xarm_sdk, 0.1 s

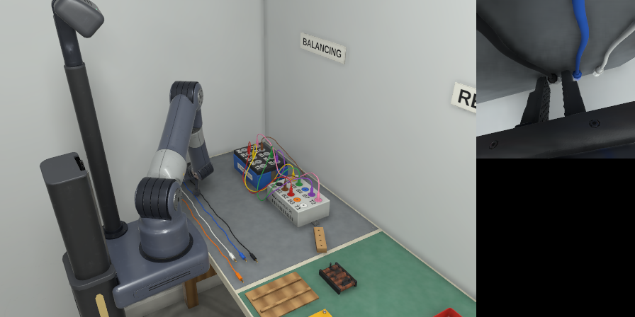R 330 483 15, 2 82 -57, -100 2 0, 17. Base. Camera -210 -995 966, 41 77 -49, 87 -49 -4
arm.set_servo_cartesian([330.0, 483.5, 15.0, 179.9, 55.6, -91.4])
arm.set_gripper_position(135)
base.move(0.0, 0.0, 0.0)

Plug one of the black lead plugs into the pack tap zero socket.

arm.set_servo_cartesian([330.2, 483.5, 12.8, 179.6, 54.9, -91.6])
arm.set_gripper_position(4)
base.move(0.1, 0.1, 0.0)
